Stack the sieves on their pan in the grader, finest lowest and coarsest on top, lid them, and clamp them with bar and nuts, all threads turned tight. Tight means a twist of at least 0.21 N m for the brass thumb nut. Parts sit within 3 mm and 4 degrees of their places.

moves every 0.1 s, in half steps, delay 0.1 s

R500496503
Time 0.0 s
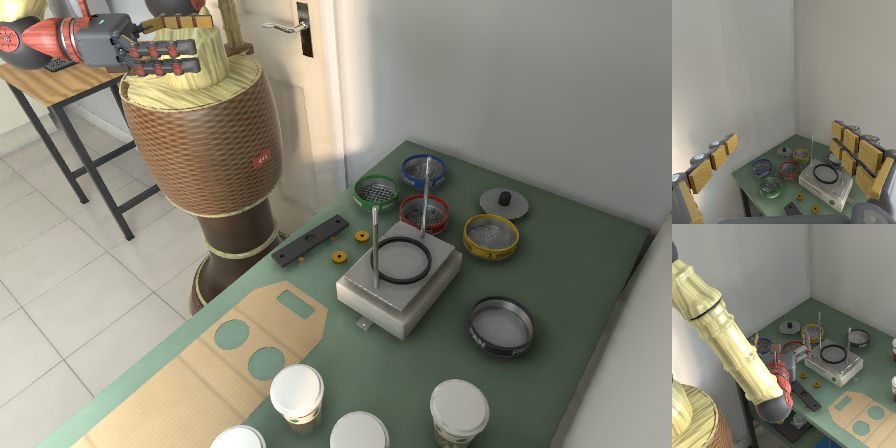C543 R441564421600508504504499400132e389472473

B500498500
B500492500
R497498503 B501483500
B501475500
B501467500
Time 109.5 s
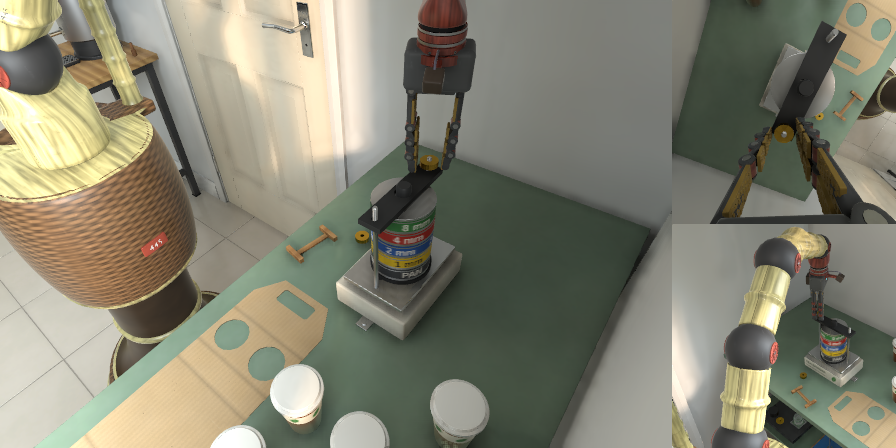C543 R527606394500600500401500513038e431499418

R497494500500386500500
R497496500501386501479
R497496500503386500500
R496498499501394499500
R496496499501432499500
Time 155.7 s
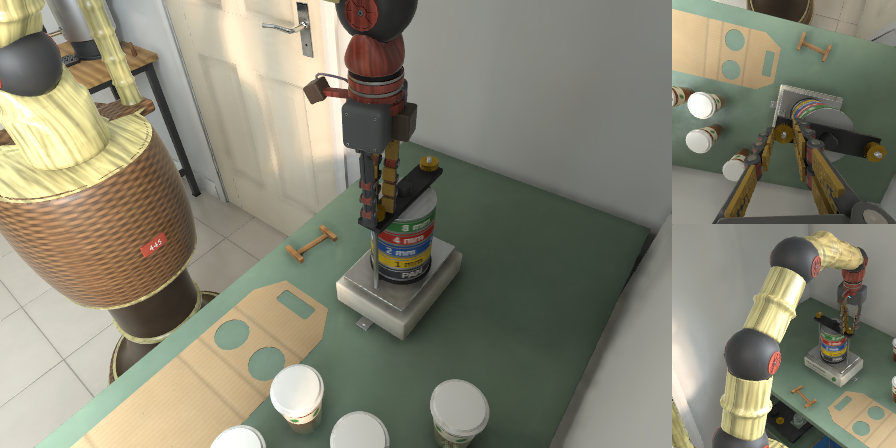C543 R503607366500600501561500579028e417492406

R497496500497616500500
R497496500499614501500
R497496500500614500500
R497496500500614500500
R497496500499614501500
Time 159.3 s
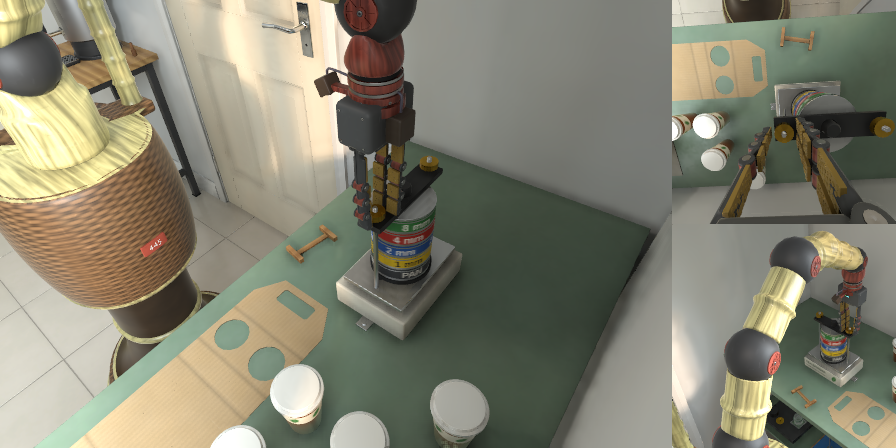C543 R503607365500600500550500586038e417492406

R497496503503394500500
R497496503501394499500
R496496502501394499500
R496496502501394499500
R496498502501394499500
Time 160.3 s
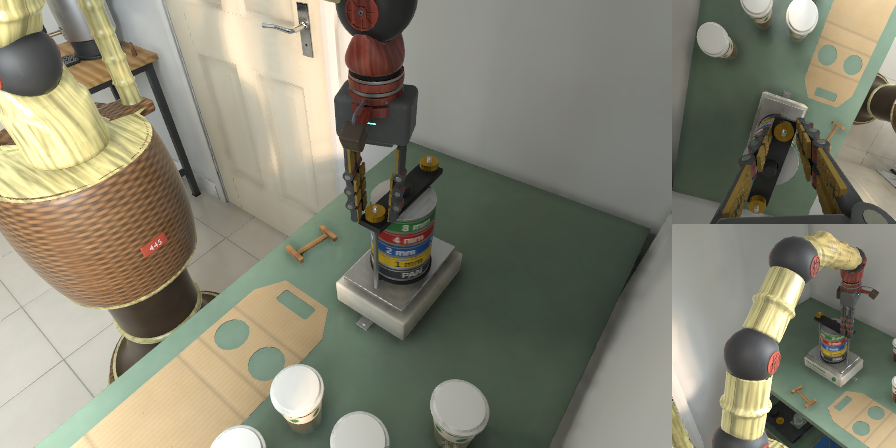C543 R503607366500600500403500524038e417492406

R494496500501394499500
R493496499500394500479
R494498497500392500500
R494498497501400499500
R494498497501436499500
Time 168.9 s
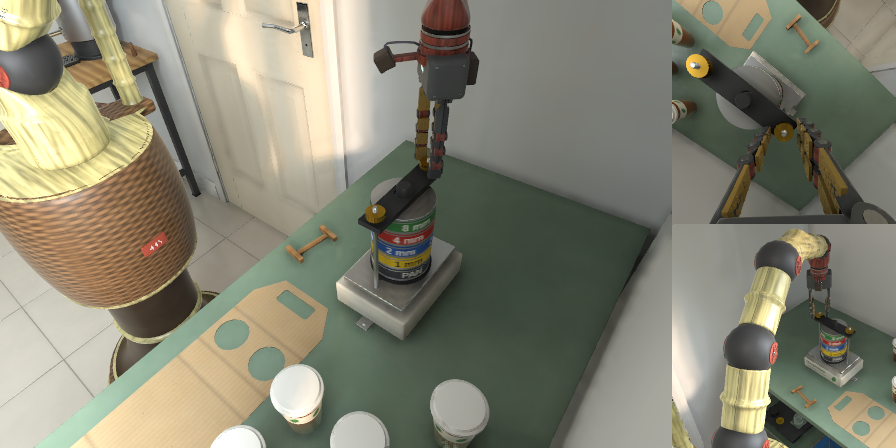C543 R528607394500600500490500599041e431501418

R496496504503404500500
R495496503500404500500
R495496503500404500500
R493496502501404499500
R493496502501404499500
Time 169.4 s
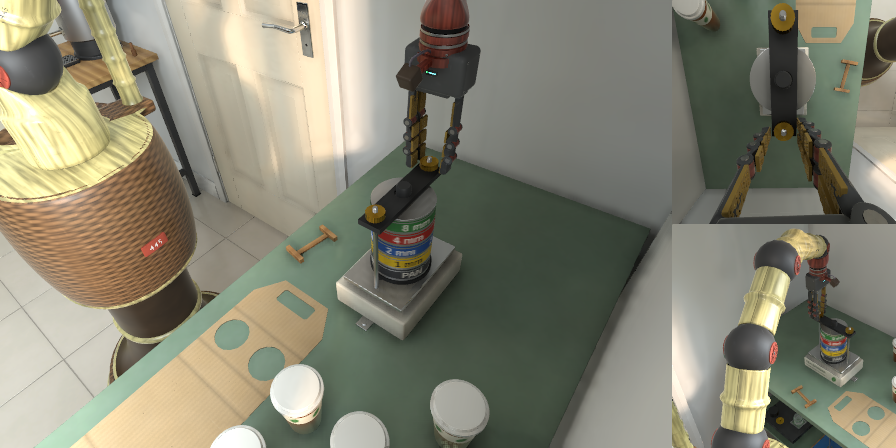C543 R528607395500600500417500555041e431500418

R492496500500404500500
R492498500500404500476
R493498499501406501500
R494496497501412501500
R496496499501444499500
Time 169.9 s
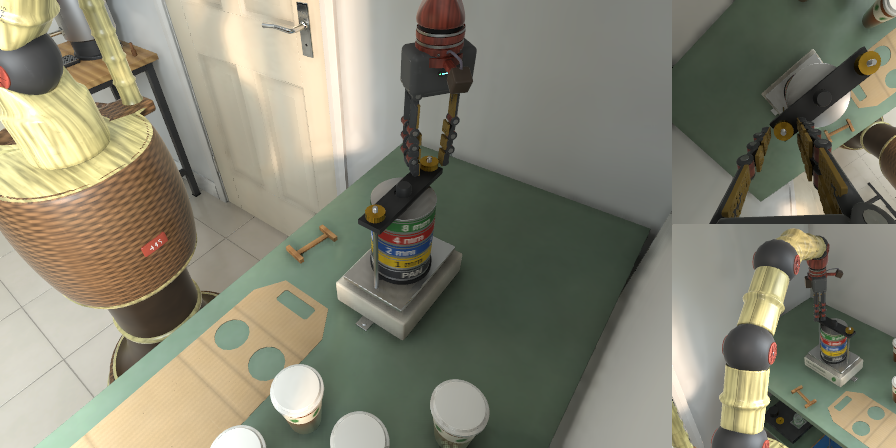C543 R527607395500600500407499464041e430500418

R494496500501478499500
hold
hold
hold
hold
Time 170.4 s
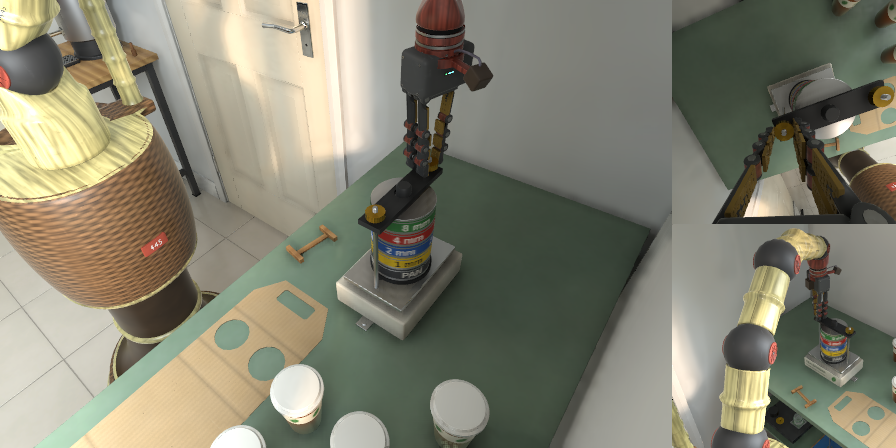C543 R526607395500600500415500448028e430499418

R497496500500546500500
R499496501500592500500
R499494501499612501500
R497494506499614501500
R499494510500614500500
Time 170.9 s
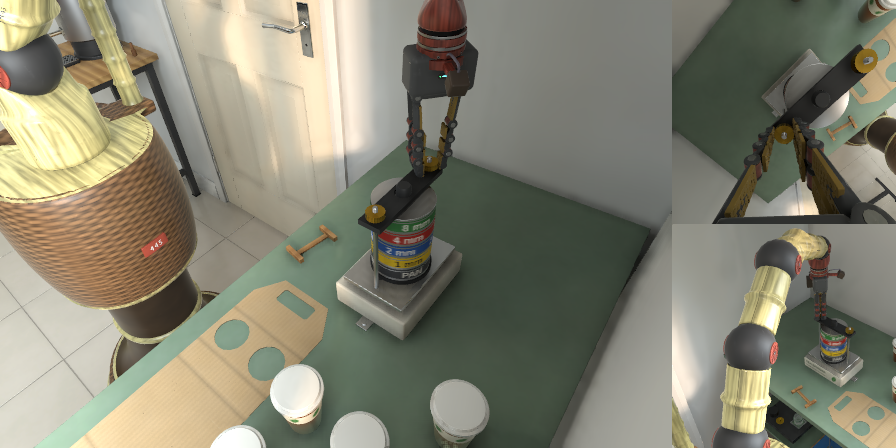C543 R527607394500600500400500496029e430500418

R500494508500610500500
R500494506501584499500
R499496501500556500500
R499496501501542499500
R500496503500540500500
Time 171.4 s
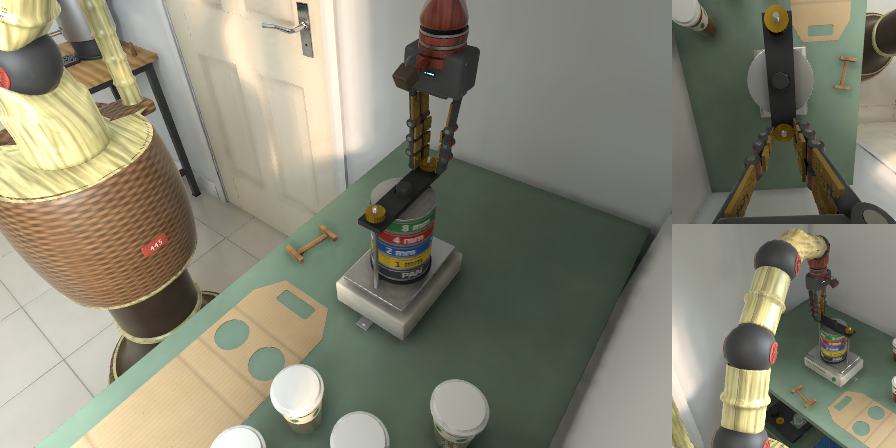C543 R527607394500600499428500569029e431500418

R502496504500540500500
R502496504501544499500
R503494503501570499500
R501494501500596497500
R499494499499612499500
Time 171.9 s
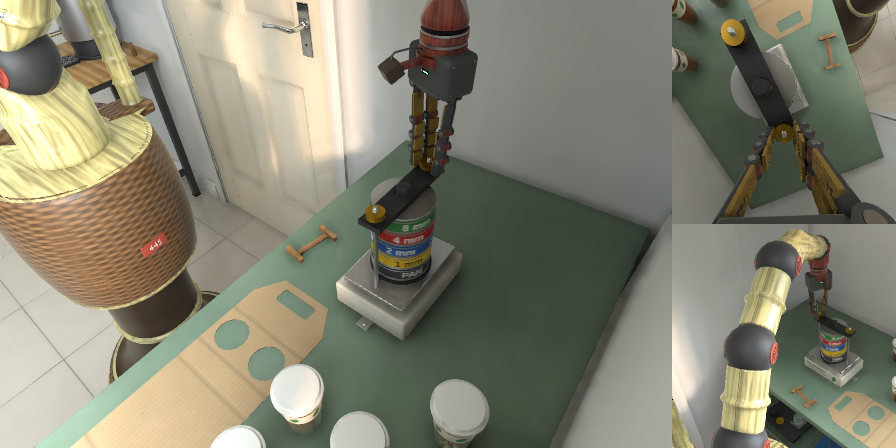C543 R528607394499600500472500596029e431501418

R501494499500614497500
R503496497500614500500
R501496496499612499500
R501494496498598496500
R497494497498584496500
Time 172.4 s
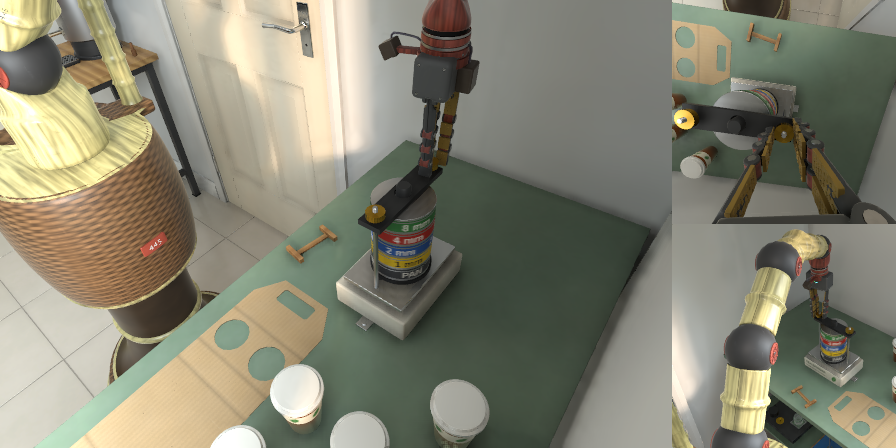C543 R528607393499600500565501576029e432501417

R497494497499576499500
R496494499500574500500
R496494499499572499500
R496494496499572499500
R497494495499574499500
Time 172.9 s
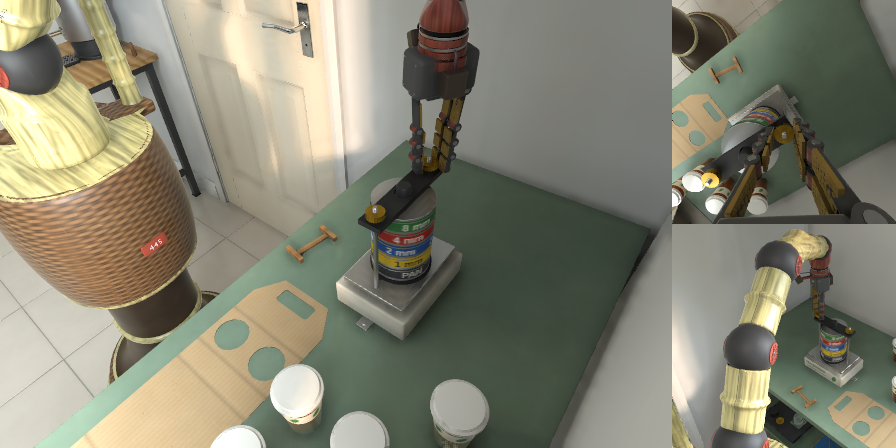C543 R527607394500600500597500525028e431500417

R495494493499570499500
R494494497499544499500
hold
R496496496499504501500
hold
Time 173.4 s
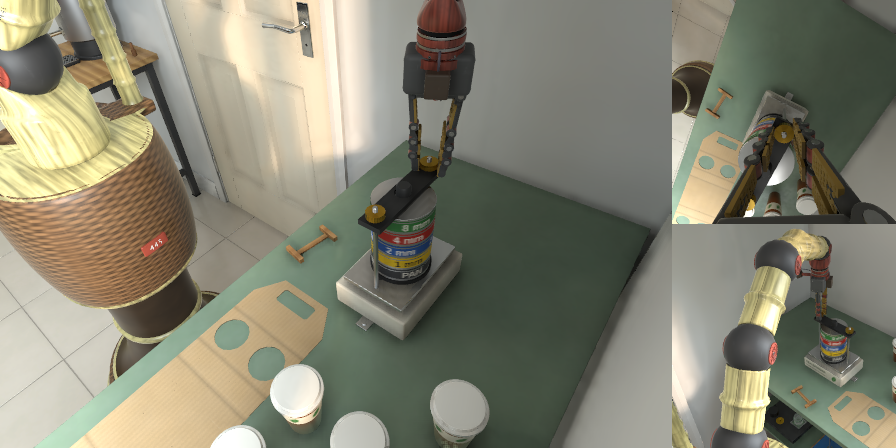C543 R527607393501600500598500480028e430500417

hold
R496496496500514500500
R496496496500526500500
R494496495499534501500
R494496495497534500500
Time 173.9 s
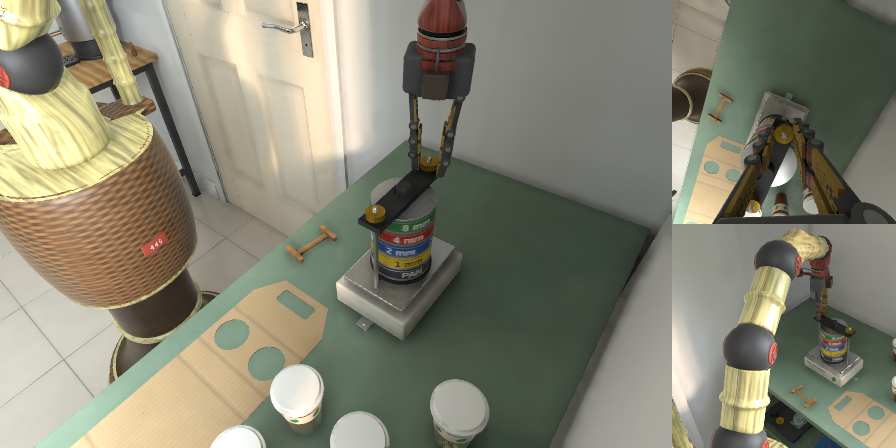C543 R527607394500600501595500468028e431500417

R493496493497534500500
R493496493500534500500
R496496499500496500500
hold
hold
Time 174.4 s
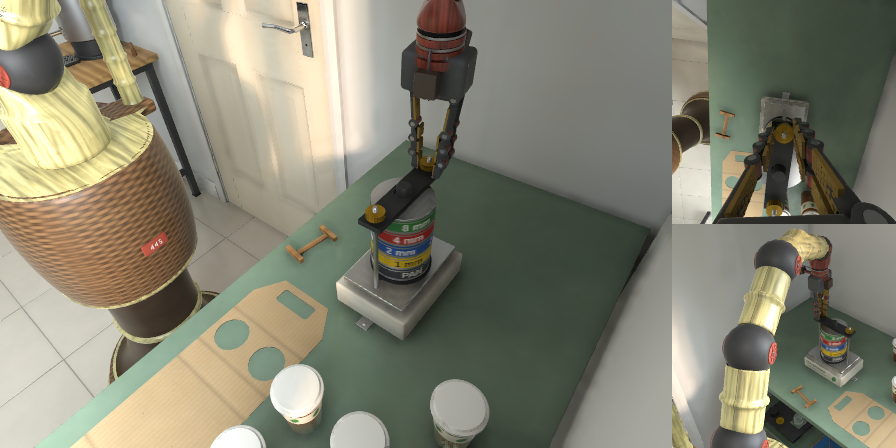C543 R527607394501600500589500455028e430500417

hold
hold
R497496500500500500518
hold
hold
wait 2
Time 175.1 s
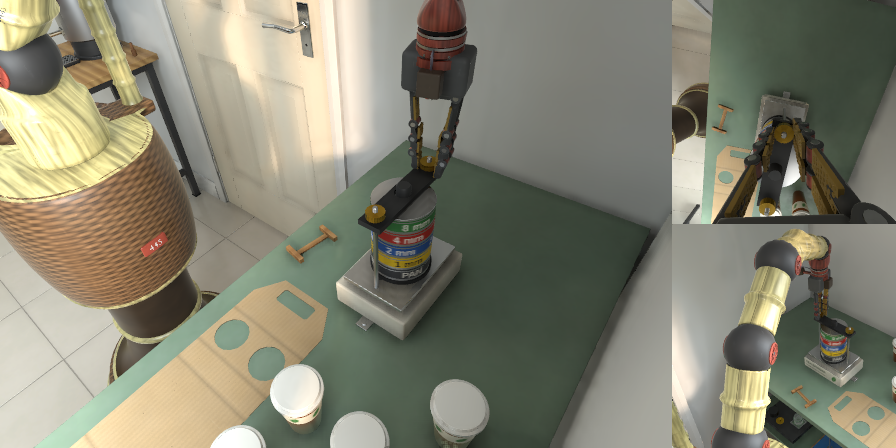C543 R527607394500600500590500455029e430500418

hold
hold
hold
R496494499
R496476499
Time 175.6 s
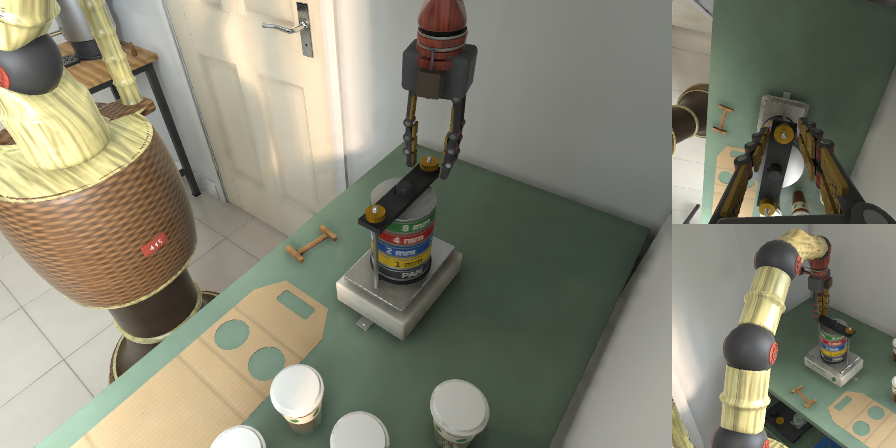C543 R527607394500600500590500455046e431500418

R496454502
R493434505
R485426508
R473434519
R458450532
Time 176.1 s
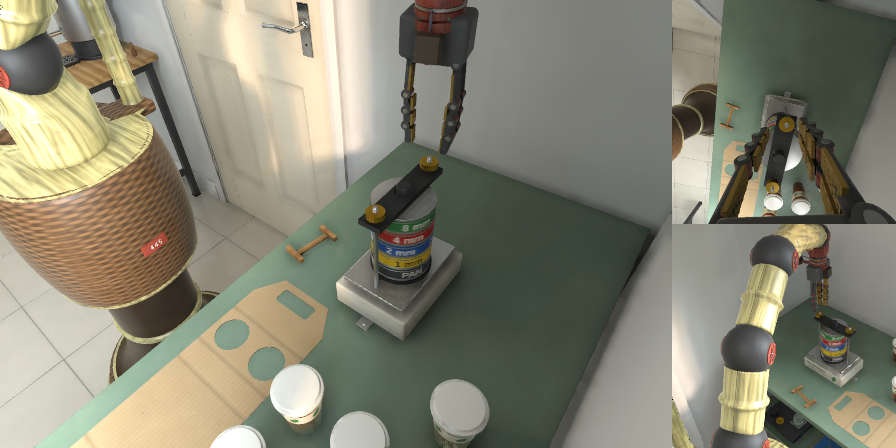C543 R525594395501600500590499455046e427495419

R440464549
R427472558
R423476560
R428478556
R442482544
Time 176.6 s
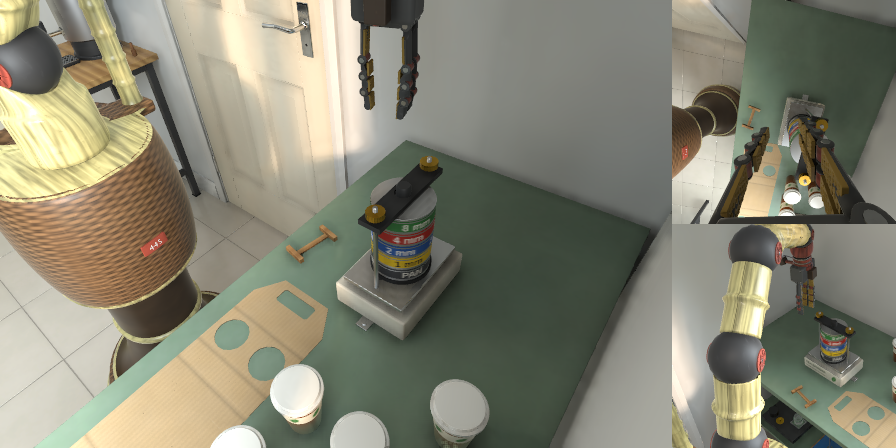C543 R509586409501600500590499456046e412482426

R459488531
R478494515
hold
hold
hold
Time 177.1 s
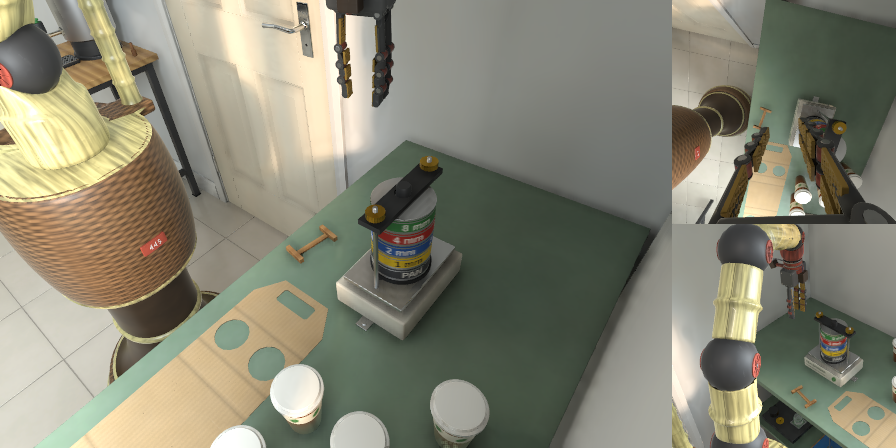C543 R502585415501600500590499455046e404478429

hold
R494494500
hold
hold
hold
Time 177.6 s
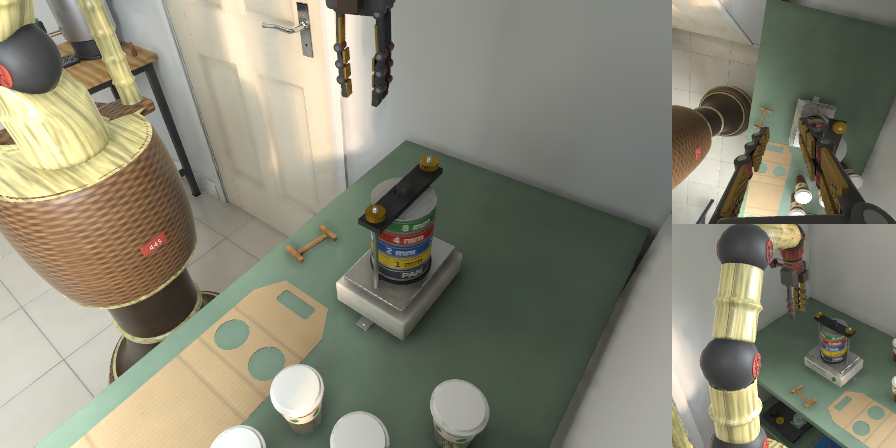C543 R502585415500600500590500455046e404478429

hold
hold
hold
hold
hold
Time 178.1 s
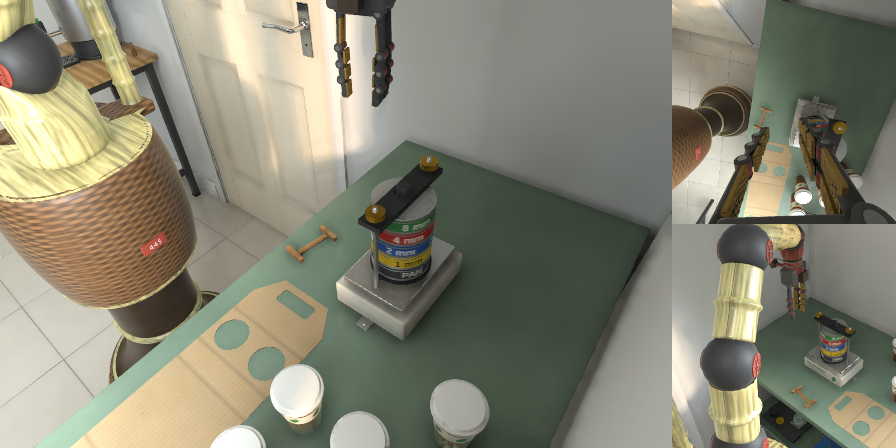C543 R502585415500600500590500455046e404478429

hold
hold
hold
hold
hold
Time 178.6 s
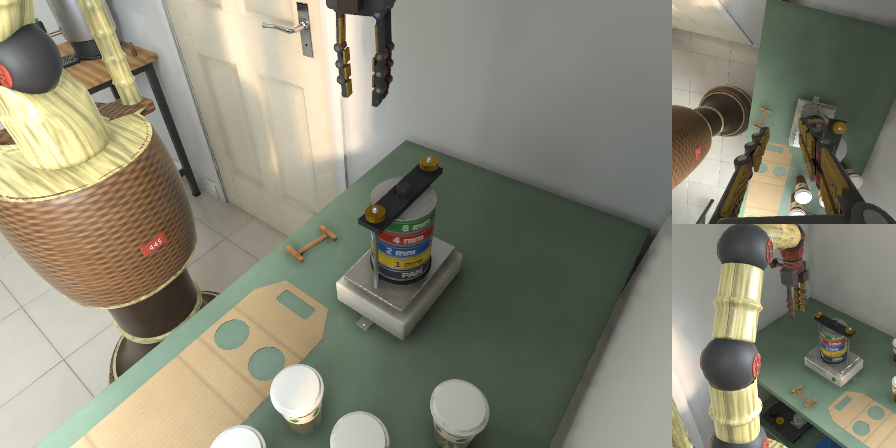C543 R502585415500600500590500455046e404478429

done
